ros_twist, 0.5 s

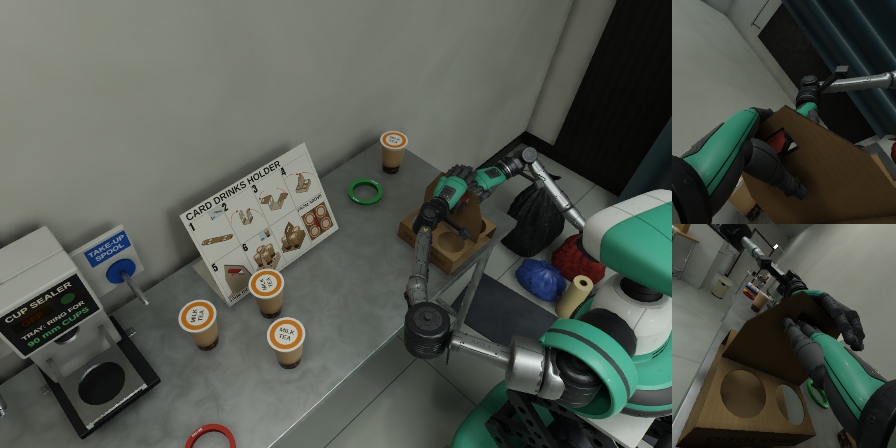R 559 -138 120, 15 49 -86, 22 83 51, 29, tips 56 104 74, 26 144 96, 5 152 103, -18 146 96, -40 123 85. L 576 -112 181, 15 -69 -70, -13 69 -71, 96, tips 15 13 123, 22 -114 120, 4 -116 124, -13 -115 118, -30 -109 99. Base. Camera 79 850 1233, 47 -44 -76, -68 -74 1

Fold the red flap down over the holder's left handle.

right_twist: {linear: {x: -0.006, y: 0.036, z: 0.030}, angular: {x: 0.12, y: 0.00, z: -0.02}}
right_gripper: {position: 0.033}
right_thumb: {thumb_x: 0.000, thumb_y: 0.000, thumb_z: 0.000}
right_index: {index_x: 0.002, index_y: -0.002, index_z: -0.001}
right_middle: {middle_x: -0.001, middle_y: 0.007, middle_z: -0.011}
right_ring: {ring_x: 0.000, ring_y: 0.001, ring_z: -0.002}
right_little: {little_x: 0.000, little_y: 0.000, little_z: 0.000}
left_twist: {linear: {x: 0.000, y: 0.000, z: 0.000}, angular: {x: 0.00, y: 0.00, z: 0.00}}
left_gripper: {position: 0.096}
left_thumb: {thumb_x: 0.000, thumb_y: -0.002, thumb_z: 0.001}
left_index: {index_x: 0.000, index_y: 0.000, index_z: 0.000}
left_middle: {middle_x: 0.000, middle_y: 0.000, middle_z: 0.000}
left_ring: {ring_x: 0.000, ring_y: 0.000, ring_z: 0.000}
left_little: {little_x: 0.000, little_y: 0.000, little_z: 0.000}
cmd_vel: {linear: {x: 0.000, y: 0.000}, angular: {z: 0.000}}
